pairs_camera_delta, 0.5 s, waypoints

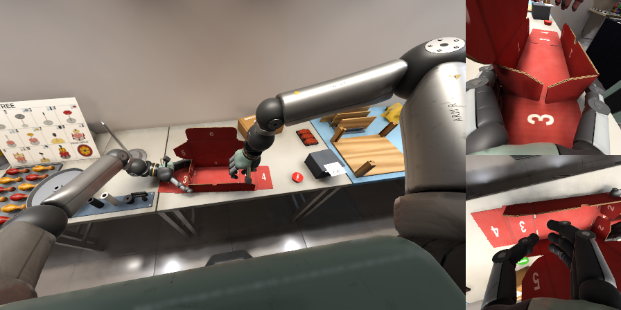R 29 66 626, -20 50 84, -98 -9 -19, 14, tips 0 -17 145, 23 15 147, 0 15 147, -23 15 147. L -188 94 721, 95 18 27, 4 76 -65, 126, tips 0 79 143, 23 -75 145, 0 -76 145, -23 -76 145. Base. Head -9 52. Camera 661, 0 -62 -79

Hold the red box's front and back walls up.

R: position x=+26 y=+20 z=-16 rotation rx=-4.1 ry=-6.7 rz=+3.3 thumb thumb_x=+0 thumb_y=+0 thumb_z=+0 index index_x=+0 index_y=+0 index_z=+0 middle middle_x=+0 middle_y=+0 middle_z=+0 ring ring_x=+0 ring_y=+0 ring_z=+0 | L: position x=+1 y=+1 z=+0 grip=-4 thumb thumb_x=+0 thumb_y=-10 thumb_z=+5 index index_x=+0 index_y=+6 index_z=+4 middle middle_x=+0 middle_y=+6 middle_z=+3 ring ring_x=+0 ring_y=+12 ring_z=+4 | base forward=+0 left=+0 turn_left=+0.0 | head pan=+0.1 tilt=+0.0
